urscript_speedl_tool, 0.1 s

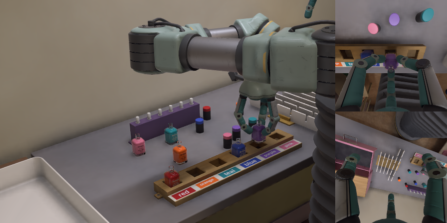R 415 317 1237, 0 100 0, -92 0 -40, 142, tips 0 -82 147, 71 41 147, -71 41 147. L 190 547 1094, 0 100 0, 42 0 91, 28, tips 0 22 146, 19 -11 146, -19 -11 145. Base. Camera 616, -3 41 91, 100 6 0

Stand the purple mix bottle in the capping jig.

speedl(in_tool([0.000, 0.000, 0.000, 0.00, 0.00, 0.00]), a=5) # right
rq_move(0) # right
set_thumb([0.000, 0.000, 0.000]) # right
set_index([0.000, 0.000, 0.000]) # right
set_middle([0.000, 0.000, 0.000]) # right
speedl(in_tool([0.009, 0.002, 0.023, 0.00, 0.00, 0.04]), a=5) # left
rq_move(233) # left
set_thumb([0.000, 0.000, 0.000]) # left
set_index([0.000, 0.000, 0.000]) # left
set_middle([0.000, 0.000, 0.000]) # left
set_base([0.000, 0.000, 0.00])
